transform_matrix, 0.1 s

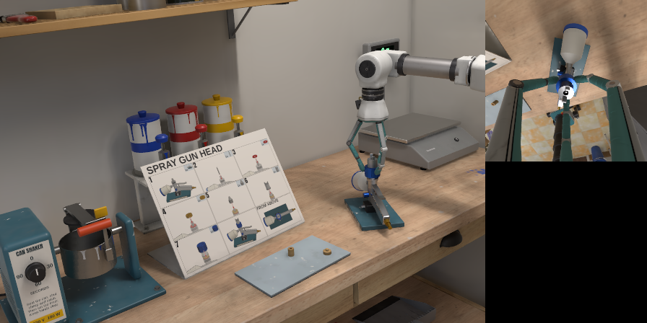R 648 -399 1028, 1 1 -100, -84 -54 -1, 37, tips 0 -24 199, 22 12 199, -22 13 199. Base. Camera -165 798 1569, 71 -62 -33, -68 -73 -8
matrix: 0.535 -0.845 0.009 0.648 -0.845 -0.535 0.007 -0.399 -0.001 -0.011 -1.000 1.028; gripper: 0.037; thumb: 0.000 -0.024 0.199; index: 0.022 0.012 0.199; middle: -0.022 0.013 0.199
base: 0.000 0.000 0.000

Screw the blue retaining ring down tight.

matrix: -0.028 -1.000 0.008 0.647 -1.000 0.028 0.010 -0.399 -0.010 -0.007 -1.000 1.029; gripper: 0.022; thumb: 0.000 -0.017 0.197; index: 0.011 0.008 0.197; middle: -0.013 0.007 0.197
